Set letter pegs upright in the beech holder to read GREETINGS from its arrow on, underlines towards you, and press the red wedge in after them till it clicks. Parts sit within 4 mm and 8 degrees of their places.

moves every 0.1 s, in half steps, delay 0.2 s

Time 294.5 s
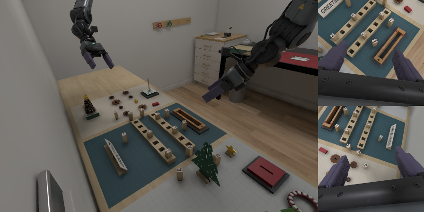C532 R432557437549565442449468420094e411462537 L540575389431569522542514589094e606454361

hold
B500503500
B498512500
B497523500
B495534500
B494544500
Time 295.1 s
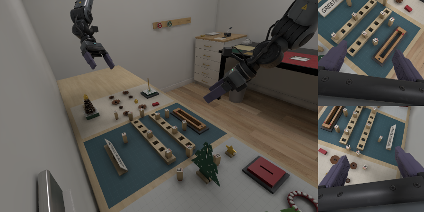C532 R435557434549565442449468420094e414462534 L543575386431569522542514590094e609454358

B493552500
B493558500
B492562500
B491564500
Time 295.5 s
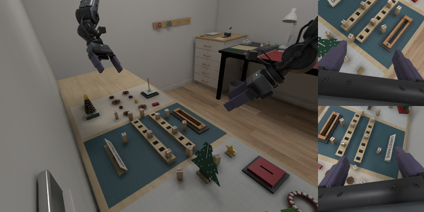C532 R450557417549565442449468420094e429462517 L558575368431569522542514590094e624454341

B491563500
B492560500
B493555500
B494549500
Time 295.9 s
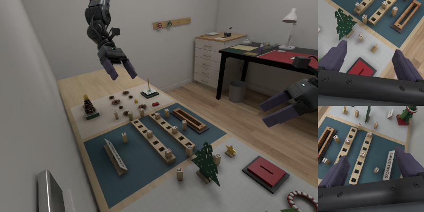C532 R468557395549565442449468420094e448462495 L577575347431569522542514589094e643454320

B495541500
B496531500
B497520500
B498509500
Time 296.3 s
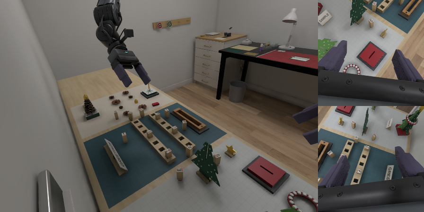C532 R481557381549565442449468420094e460462481 L589575332431569522542514589094e655454305

hold
hold
hold
hold
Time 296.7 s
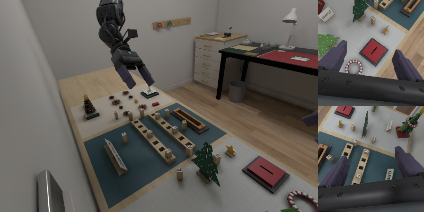C532 R482557380549565442449468420094e461462480 L590575331431569522542514590094e656454304

R497504505506508494460 L497506505510492494460
R494510510514518488460 L495512513523484485460
R491520520523532481460 L491520523537472473460
R487526525530544473460 L488528528547460463500
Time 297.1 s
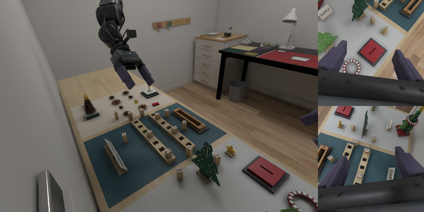C532 R482558381548566442442475423091e462463481 L590577333433571524537504593094e657455304

R486530531533550468460 L488530532550456458460
R485528529533552468471 L488530532551454453466
R485530529531554467500 L488530532547452451500
R485530529531554467500 L488530532545450452500
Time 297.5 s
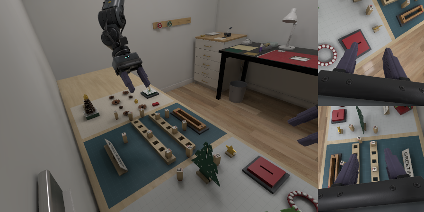C532 R479564387542570442416507447054e463467487 L587583339448579532500462593038e659462306

R486530531528556468500 L488530532541448450500
R484526528527556470500 L488530532539448446500
R484530530527556467500 L489528535537448445500
R483528529525556466500 L488528532533448445500
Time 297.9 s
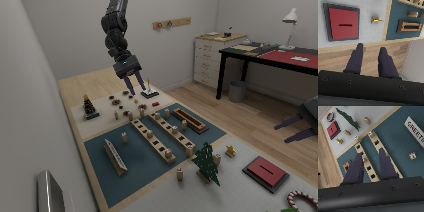C532 R475570393535573442408537491033e465473493 L584590347464584542449445567033e661477311

R486530531524556468500 L488528532529448443500
R484528530524558468500e508512521 L487528534527448442500
R485528529522558467500 L488528532524448440500
R484528528521558468500 L489526531519450440500
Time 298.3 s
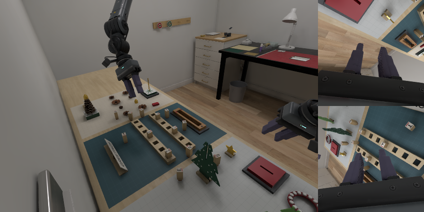C532 R472577400529576442426557537033e467477499 L582596354482584551410465526033e655494317

R486530531519558467500 L491520523513462454500
R485528529517560468500 L495514516508476470500
R485530529517560468500 L500506507505488484500
R484530530515560467500
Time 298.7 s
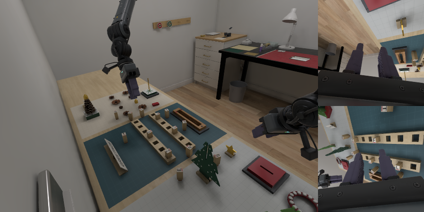C532 R468583406522578442467562571033e470481504 L580600359495582557400497495033e646506320

R484528530512560468500 L500500500
R485528529512560468500
R484528530512562468500
R485528529509562468500
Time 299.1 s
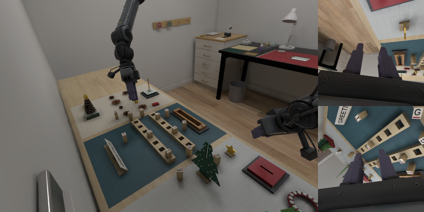C532 R465590413514580442518556581033e473485509 L580601359496582557400500494033e645506321

R484528530508562467500e513510517
R484528530508562467500
R485528529505562468500
R485528529504562470500
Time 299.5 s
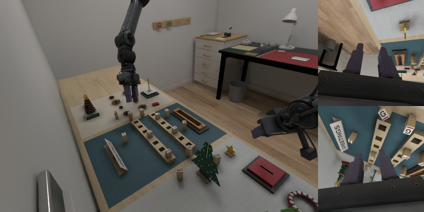C532 R461596420507581442566540563033e477488512 L579601359496582557400499494033e645506321

R484528530502562469500
R484528528500562468500
R484528530500560468500
R486524527498556471500
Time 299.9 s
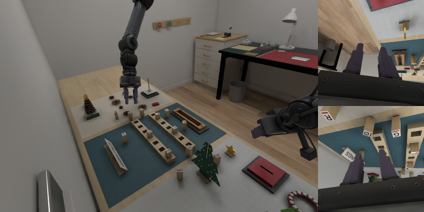C532 R458602426499582442595518524033e481492516 L579601359496582557400499494033e645506321

R490520522499544478500
R494514515499530486500
R497506505500514493500
R497502501499504497500
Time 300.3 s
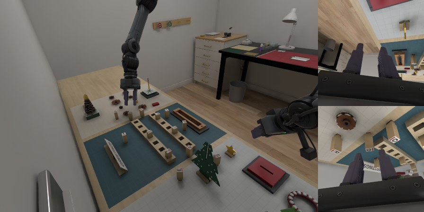C532 R456607431494582443600501490033e484495518 L580601359496582557400499494033e645506321

R500500500
hold
R500500500
R499506497500498500500
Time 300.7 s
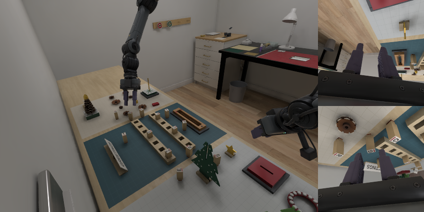C532 R456607431494582443599500489033e484496518 L579601359496582557400499494033e645506321

R499512495500496500500
R500522488
R497530485502498501500
R499536483
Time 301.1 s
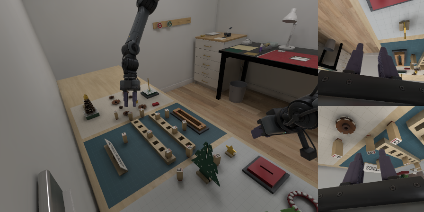C532 R455610430495582443600500490033e484498515 L579601359496582557400499494033e645506321

R497534485
R499526490
R499516495
R499506497
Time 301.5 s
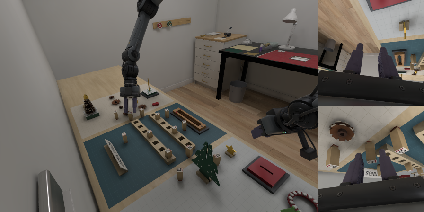C532 R455617426495582443600500491033e485503509 L580601359496582557400499494033e645506321

hold
R500500500500500500467
hold
hold
hold
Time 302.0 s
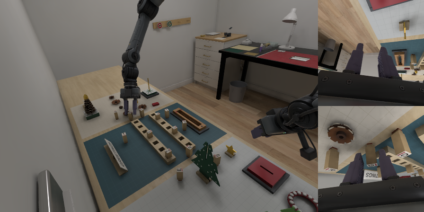C532 R455618426495582443600500491033e485503508 L579601359496582557400499494033e645506321

hold
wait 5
R499500502
hold
hold
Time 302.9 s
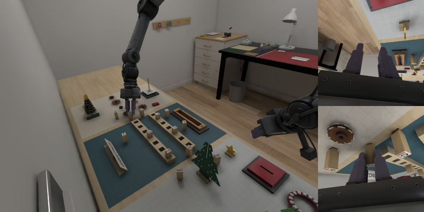C532 R455618426495582443600500491019e485503508 L579601359496582557400499494033e645506321

hold
R500484500e491486507
R505466499500498500500
R525446494500492500500
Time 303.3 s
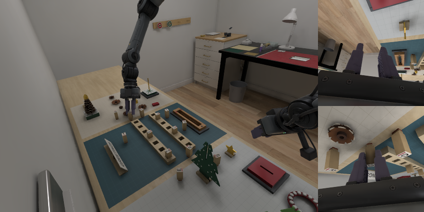C532 R455616426495582443600500491019e485502509 L580601359496582557400499494033e645506321

R550434486500488500500
R581444476500480500500
R606468470498474499500
R620486466498472499500
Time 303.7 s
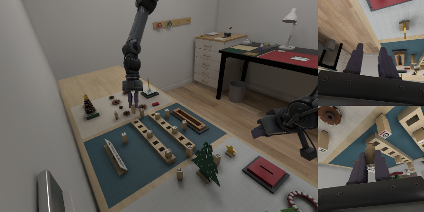C532 R465604423500582443600501500019e483495516 L579601359496582557400499494033e645506321

R619496468500472500500
R617500467500472500500e500516481
R617500467501472498500
R616500469501472498500
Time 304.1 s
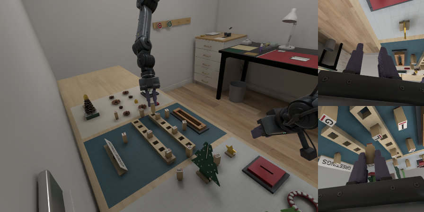C532 R492602416512582444598500522019e484498515 L579601359496582557400499494033e645506321

R618502470500472500500
R619502468500472500500
R616504469500472500500
R598520472500476500500e513534450
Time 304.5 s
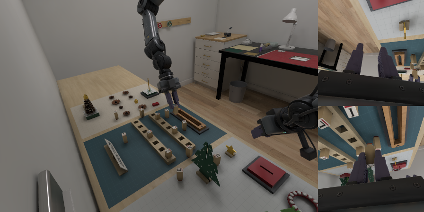C532 R518602409524582448591500542019e486505508 L580601359496582557400499494033e645506321

R580536475501482498500
R545538483500490500500
R521532492500496500500
R503518499
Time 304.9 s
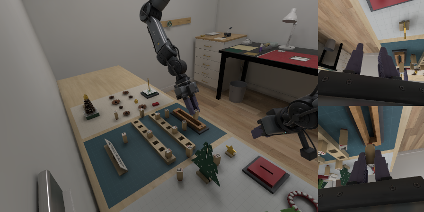C532 R535609404531582452584500555019e490512498 L580601359496582557400500494033e645506321

R500504500
hold
hold
R501504498
R502508497
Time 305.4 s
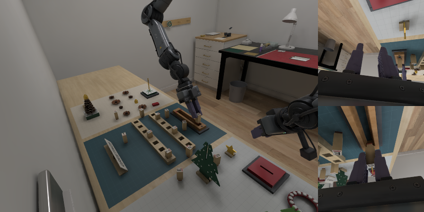C532 R536611404531582452584500555019e491513497 L579601359496582557400499494033e645506321

R502514497
R501518498499498502500
R501520498
R502520497
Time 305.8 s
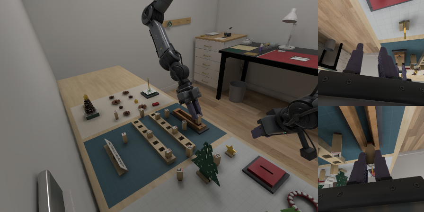C532 R536613403531582452584500555019e492514495 L579601359496582557400499494033e645506321

R501514498
R501508498500500500514
R500504500
hold
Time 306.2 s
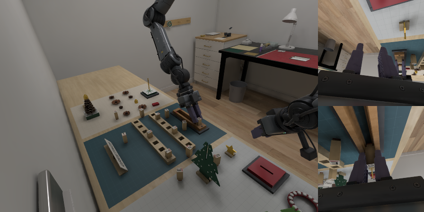C532 R537617403531582452583501555019e493516494 L580601359496582557400499494033e645506321

R500500500
hold
hold
hold
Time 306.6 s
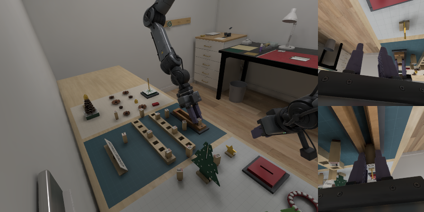C532 R537617403531582452583501556032e493516494 L579601359496582557400499494033e645506321

hold
R500484500
R497468501500502500500
R486454504500508500500
R468448507500516500500
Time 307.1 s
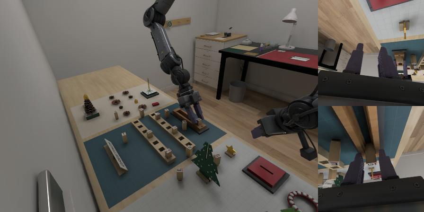C532 R537615402531582452583501555033e492515495 L580601359496582557400499494033e645506321

R435464512498532499500e485472545
R403488519498546499500
R384500527500556500500
R377504527500560500500
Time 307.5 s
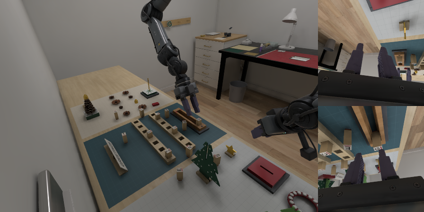C532 R526606405522582447592500539033e489509505 L579601359496582557400499494033e645506321

R376504529498562499500
R373504530497562501500
R374504532499562502500
R377504532500560500500e500494512
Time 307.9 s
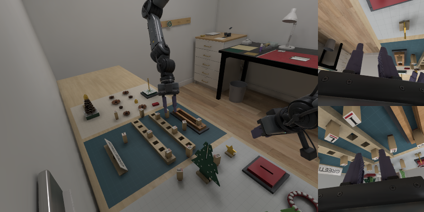C532 R499607411497582442600500494033e491506514 L579601359496582557400499494033e645506321

R376504533500560500500e498496503
R373502534499562502500e503502499
R379504535499562502500e504508493
R380504534500560500500e502512485
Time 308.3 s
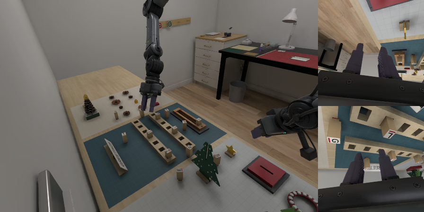C532 R471607418471581450586500449033e492506516 L579601359496582557400499494033e645506321

R380502534500560500500e500514477
R387502533499558502500e498516471
R416502527501544503500
R446502517502528501500
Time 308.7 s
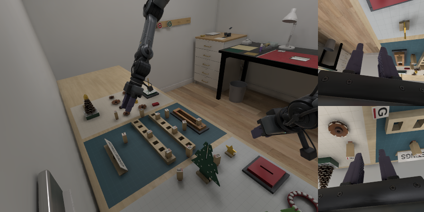C532 R444608426451581468554499416033e492509511 L579601359496582557400499494033e645506321

R474502508500514500500
R494500503500504500500
hold
hold
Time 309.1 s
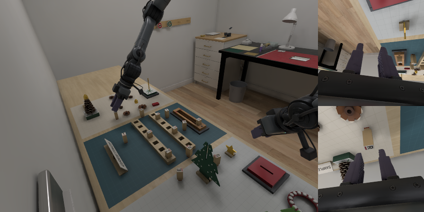C532 R434609429445581478537500407033e492510508 L579601359496582557400499494033e645506321

R497506498500498500500
R495514497
R491524495500498500500
R490532494
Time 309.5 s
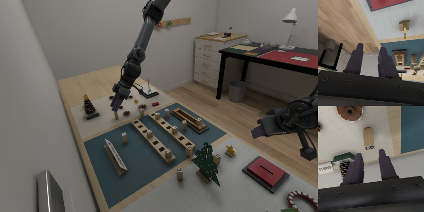C532 R433610429446581477538500408033e492511507 L579601359496582557400499494033e645506321

R489528496
R492518498
hold
hold
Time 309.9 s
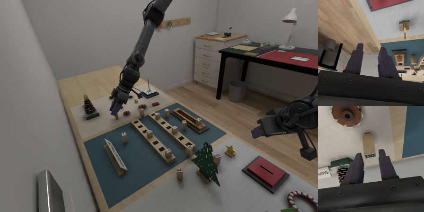C532 R431615428446581477539500408033e493513503 L580601359496582557400499494033e645506321

R500500500500500500467
hold
hold
hold
hold
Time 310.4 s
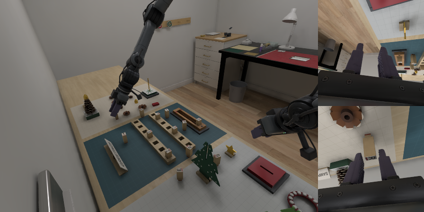C532 R431616428446581477539500408028e493513502 L579601359496582557400499494033e645506321

hold
hold
hold
R501484498
R505464499500502500500
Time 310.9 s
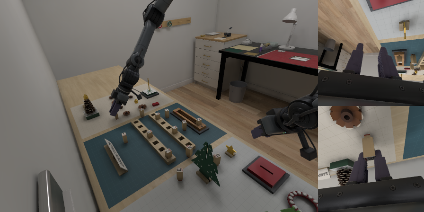C532 R431616428446581477539500408019e493513502 L579601359496582557400499494033e645506321

R528442496500512500500e497482533
R557430490500524500500e504488533
R589448483502536501500e518510513
R612474480502546501500e527530486
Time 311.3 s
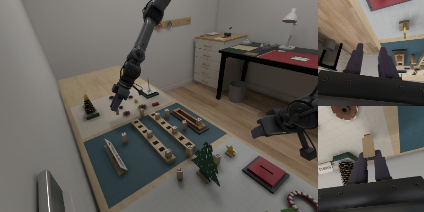C532 R437604427444581482530500405019e492510509 L579601359496582557400499494033e645506321

R623492480500550500500e526536464
R624498478500550500500e516532445
R624500478500550500500e508528428
R624500478500552500500
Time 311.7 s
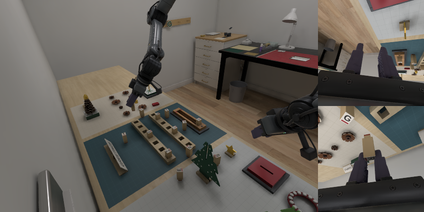C532 R463601423441581503495500400019e497517502 L580601359496582557400499494033e645506321

R626502479502552501500
R629502479503550499500
R627500478500550500500
R627500478500550500500
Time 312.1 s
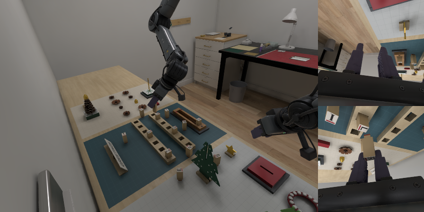C532 R490601418446581525458500409019e501523485 L579601359496582557400499494033e645506321

R628500476501550498500
R627504478501550498500
R613518478502544501500
R592534478500534500500
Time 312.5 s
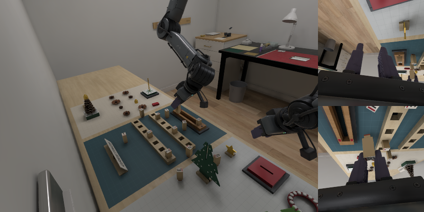C532 R518601413460581543427500432019e514529469 L579601359496582557400499494033e645506321

R557538482500520500500
R524534491
R505520499498502499500
hold
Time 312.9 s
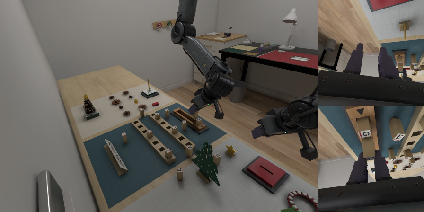C532 R532609410467580550416500445019e528532460 L580601359496582557400499494033e645506321

hold
hold
R499504497
R500508496
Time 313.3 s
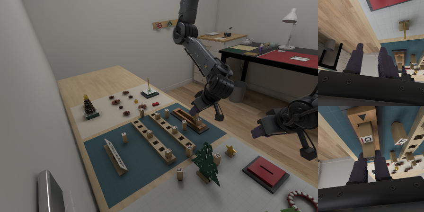C532 R532609410468581549416500445019e529532460 L579601359496582557400499494033e645506321

R503514495500498500500
R502520497
R502522497
R501520498
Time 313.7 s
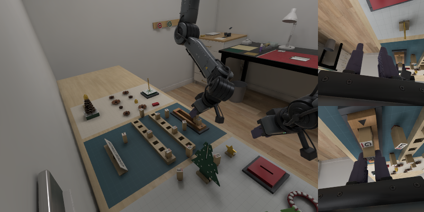C532 R532612409467581549417500445019e531532459 L580601359496582557400499494033e645506321

R501514498
R501510498500500500514
hold
hold
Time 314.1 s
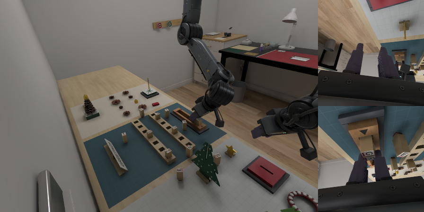C532 R532616409467581549417500445019e534532458 L579601359496582557400499494033e645506321

hold
hold
hold
hold
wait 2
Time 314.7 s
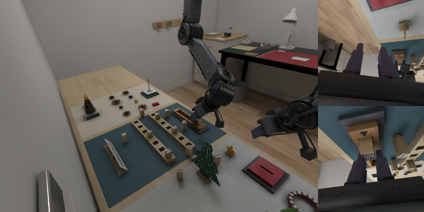C532 R532616408467581549417500445033e534532457 L579601359496582557400499494033e645506321

hold
R500484500
R499466497500498500500
R494456490500490500500
R489454479500478500500
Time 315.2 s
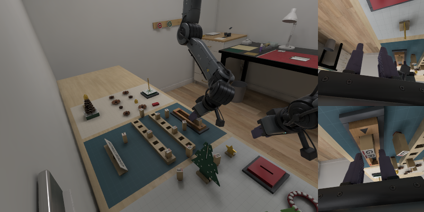C532 R532612408467581549417500444033e532532458 L580601359496582557400499494033e645506321

R478472462500458500500
R469492442502438501500
R468500432502428501500
R467502430500426500500
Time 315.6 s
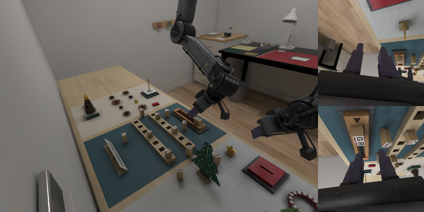C532 R528606400453581537438500421033e524530456 L579601359496582557400499494033e645506321

R467504430500426500500
R470504429499424502500
R471502427499424502500
R473502428500426500500
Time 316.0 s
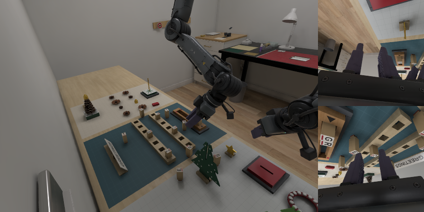C532 R521607384440580505491500400033e517527454 L580601359496582557400499494033e645506321

R476504427498426499500
R474504429498424499500e445474502
R477502428498424499500e444468497
R479502429498424499500e449466493
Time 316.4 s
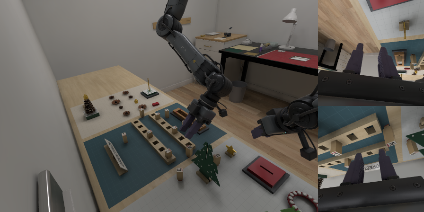C532 R516608368446580472547500412033e507522454 L580601359496582557400499494033e645506321

R481502430498424499500e453464486
R480502432500426500500e457460479
R481502433498426499500e465458468
R486502438498430499500e476460462
